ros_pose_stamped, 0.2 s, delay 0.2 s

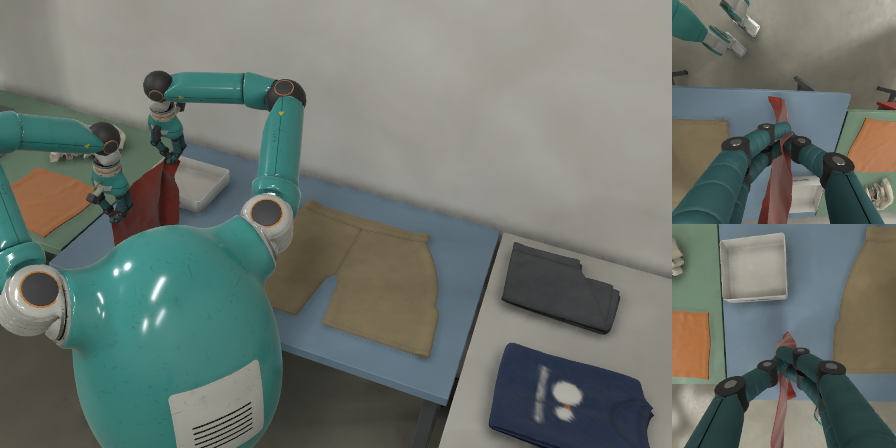R 521 -233 1093, 21 -16 -96, -81 -58 -8, 0, tips 0 -4 146, 12 0 146, -12 4 148. L 410 -41 1042, 14 -7 -99, 81 58 8, 0, tips 0 5 146, 12 -1 147, -12 -3 148. Base. Camera -971 378 2093, 63 -50 -60, -56 -82 9
right_pose: {position: {x: 0.5211, y: -0.2328, z: 1.0929}, orientation: {x: 0.880, y: -0.457, z: 0.131, w: 0.021}}
right_gripper: {position: 0.0000}
right_thumb: {thumb_x: 0.0000, thumb_y: -0.0042, thumb_z: 0.1459}
right_index: {index_x: 0.0115, index_y: -0.0001, index_z: 0.1464}
right_middle: {middle_x: -0.0115, middle_y: 0.0044, middle_z: 0.1482}
left_pose: {position: {x: 0.4105, y: -0.0405, z: 1.0417}, orientation: {x: 0.458, y: 0.886, z: 0.003, w: 0.077}}
left_gripper: {position: 0.0000}
left_thumb: {thumb_x: 0.0000, thumb_y: 0.0049, thumb_z: 0.1458}
left_index: {index_x: 0.0115, index_y: -0.0007, index_z: 0.1466}
left_middle: {middle_x: -0.0115, middle_y: -0.0028, middle_z: 0.1477}
base: {forward: 0.0000, left: 0.0000, turn_left: 0.000}

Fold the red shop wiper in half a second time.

right_pose: {position: {x: 0.5262, y: -0.2314, z: 1.0760}, orientation: {x: 0.879, y: -0.457, z: 0.134, w: 0.016}}
right_thumb: {thumb_x: 0.0000, thumb_y: 0.0107, thumb_z: 0.1382}
right_index: {index_x: 0.0115, index_y: -0.0095, index_z: 0.1416}
right_middle: {middle_x: -0.0115, middle_y: -0.0100, middle_z: 0.1413}
left_pose: {position: {x: 0.4118, y: -0.0388, z: 1.0417}, orientation: {x: 0.458, y: 0.886, z: 0.007, w: 0.076}}
left_thumb: {thumb_x: 0.0000, thumb_y: -0.0093, thumb_z: 0.1381}
left_index: {index_x: 0.0115, index_y: 0.0102, index_z: 0.1413}
left_middle: {middle_x: -0.0115, middle_y: 0.0102, middle_z: 0.1413}
base: {forward: 0.0001, left: 0.0000, turn_left: 0.000}
